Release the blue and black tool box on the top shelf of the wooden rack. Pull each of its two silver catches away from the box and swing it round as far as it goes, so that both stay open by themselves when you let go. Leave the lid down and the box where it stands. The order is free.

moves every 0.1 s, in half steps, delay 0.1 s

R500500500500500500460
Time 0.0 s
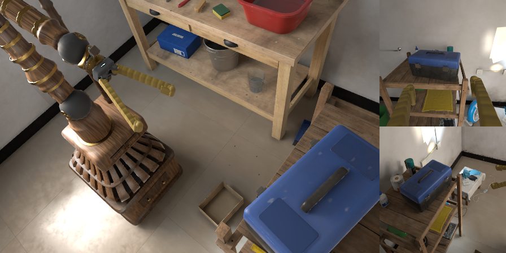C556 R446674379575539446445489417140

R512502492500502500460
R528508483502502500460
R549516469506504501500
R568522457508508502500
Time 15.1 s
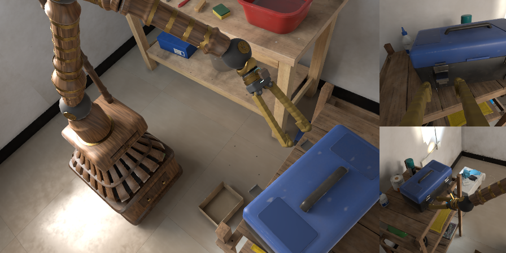C556 R548713372551557435421500438060

R458432555
R461432551
R467440542
R475452532
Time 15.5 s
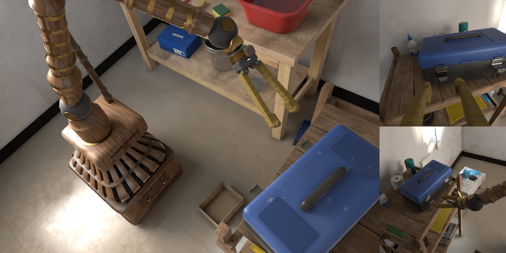C556 R539699383551557435421500438060

R483466521
R492482511
hold
R500500500
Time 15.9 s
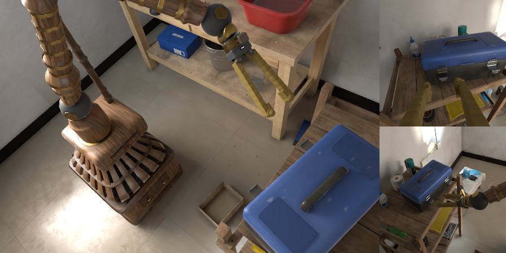C556 R537695386551557436421500438060

hold
hold
hold
hold
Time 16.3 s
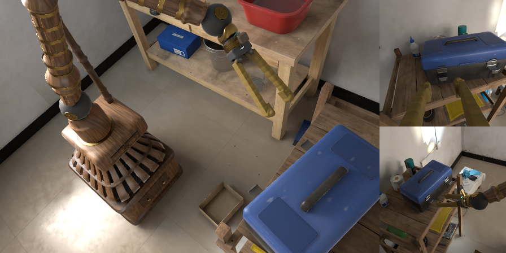C556 R537695386551557436421500438060

hold
hold
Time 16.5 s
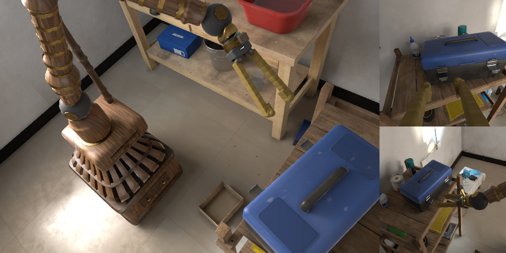C556 R537695386551557436421500438060

hold
hold
hold
hold
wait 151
done
